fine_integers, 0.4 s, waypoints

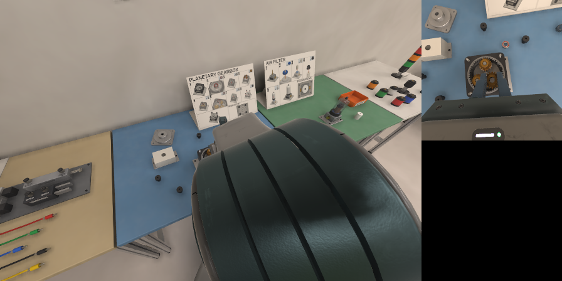R 368 328 152, 36 39 -85, 73 -69 0, 21. Base. Head 26 50. Camera -8 184 690, 58 28 -77, 44 -90 0
36769,32828,15151,-25954,-11200,-7414,2106,0,0,0,4517,8728

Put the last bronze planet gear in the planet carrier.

35458,30260,14563,-26160,-11043,-7382,0,0,-1,1,4509,8722
